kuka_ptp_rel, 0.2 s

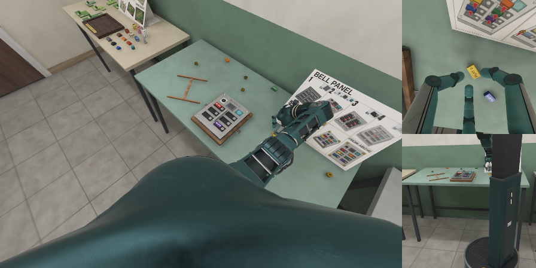R joints 59 51 48 39 -90 103, 426 -448 911, 0 0 -100, -94 -35 0, 33, tips 0 -19 152, 30 17 153, -17 10 153. Torso joints 696. Base. Head -7 62. Camera 94 -7 1571, 47 -5 -88, -12 -99 0

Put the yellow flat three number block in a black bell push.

PTP_REL {A1 -0.11, A2 -0.21, A3 -0.25, A4 -0.02, A5 0.45, A6 -0.23}
